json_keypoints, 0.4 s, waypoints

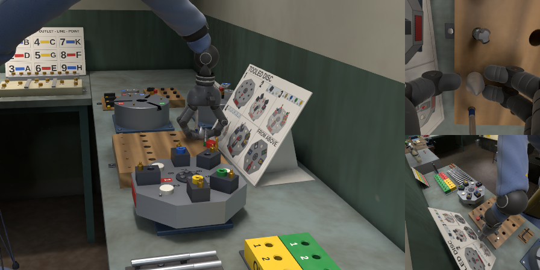R 709 -501 854, -3 1 -100, -92 39 3, 28, tips 0 -26 158, 15 24 160, -15 25 160. Camera -167 -1609 1356, 59 74 -33, 79 -61 3
{"arm": {"points": [713.0, -502.5, 973.8, 731.5, -510.5, 853.1, 687.3, -491.5, 854.7], "thumb": [0.0, -26.2, 158.4], "index": [15.2, 24.3, 160.1], "middle": [-15.2, 24.7, 159.8]}}

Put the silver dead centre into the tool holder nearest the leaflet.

{"arm": {"points": [712.8, -502.3, 973.4, 726.8, -508.3, 852.8, 691.8, -493.3, 854.0], "thumb": [0.0, -21.2, 158.4], "index": [15.2, 19.3, 160.1], "middle": [-15.2, 19.7, 159.8]}}
